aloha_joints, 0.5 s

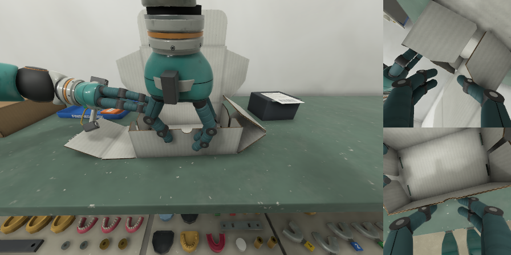R joints 120 30 -109 108 -88 55 18, 398 19 925, 21 1 -98, -14 -99 -4, 39, tips 0 -28 145, 12 28 147, -12 28 147. L joints 57 60 -62 83 -18 52 18, 490 105 953, 3 -97 -22, 88 13 -46, 37, tips 0 28 145, 12 -26 146, -12 -27 146. Torso joints 482. Base. Head 0 30. Camera 197 0 1063, 87 0 -50, 0 -100 0
[0.995, 1.050, -1.090, 1.450, -0.317, 0.916, 0.315, 0.29, 0.000, 0.028, 0.145, 0.012, -0.026, 0.146, -0.012, -0.027, 0.146, 2.098, 0.519, -1.901, 1.886, -1.529, 0.955, 0.318, 0.31, 0.000, -0.028, 0.145, 0.012, 0.028, 0.147, -0.012, 0.028, 0.147, 0.482, 0.000, 0.000, 0.000, 0.003, 0.523]

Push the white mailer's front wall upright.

[0.953, 1.036, -1.050, 1.456, -0.391, 0.893, 0.129, 0.34, 0.000, 0.033, 0.147, 0.012, -0.026, 0.146, -0.012, -0.026, 0.147, 2.097, 0.517, -1.899, 1.873, -1.525, 0.957, 0.306, 0.33, 0.000, -0.031, 0.145, 0.012, 0.028, 0.146, -0.012, 0.028, 0.147, 0.482, 0.000, 0.000, 0.000, 0.004, 0.523]
